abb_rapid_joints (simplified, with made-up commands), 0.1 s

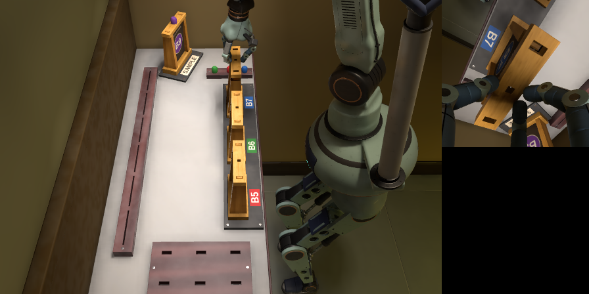R joints 36 1 125 11 44 -44, 300 -204 203, 8 0 -100, 100 1 8, 26, tips 0 -29 146, 11 13 142, -11 12 142. Torso joints 269. Base. Camera 336 952 1095, 0 -66 -75, -100 0 -1
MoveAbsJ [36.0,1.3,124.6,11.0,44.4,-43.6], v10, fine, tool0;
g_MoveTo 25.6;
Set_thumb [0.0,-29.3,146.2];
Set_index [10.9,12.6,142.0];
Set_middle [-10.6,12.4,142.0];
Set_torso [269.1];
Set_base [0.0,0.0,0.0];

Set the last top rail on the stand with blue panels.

MoveAbsJ [36.6,1.2,125.8,12.8,42.5,-45.4], v80, fine, tool0;
g_MoveTo 11.0;
Set_thumb [0.0,-17.7,142.3];
Set_index [10.4,6.3,140.6];
Set_middle [-10.6,6.2,140.4];
Set_base [-0.2,0.0,0.0];
